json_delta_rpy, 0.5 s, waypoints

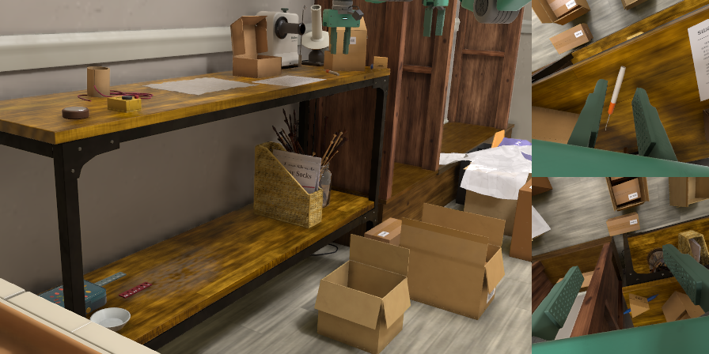R 291 -490 920, 0 0 -100, 0 100 0, 104. L 484 -186 849, 0 0 -100, 61 79 0, 32. Base. Camera -476 1602 1024, 55 -79 -28, -82 -58 3

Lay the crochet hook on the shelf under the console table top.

{"right": {"position": {"x": -0.9, "y": 0.4, "z": -0.5}}, "left": {"position": {"x": -1.1, "y": 0.0, "z": -0.4}}, "base": {"forward": 27.0, "left": -22.5, "turn_left": 0.0}}
